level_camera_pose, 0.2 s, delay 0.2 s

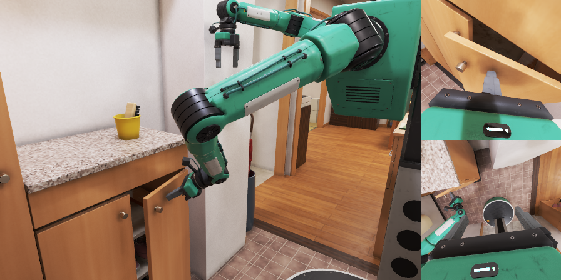R 70 -1 1154, 0 100 0, 62 0 78, 110. L -149 466 894, -82 55 16, 14 -7 99, 0. Camera 614, 0 27 96, 100 0 0
R517500539500600500562500578110 L463617473418555516514493599000

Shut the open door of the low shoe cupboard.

R518500539500600500562500578110 L455616478418551525523490597000
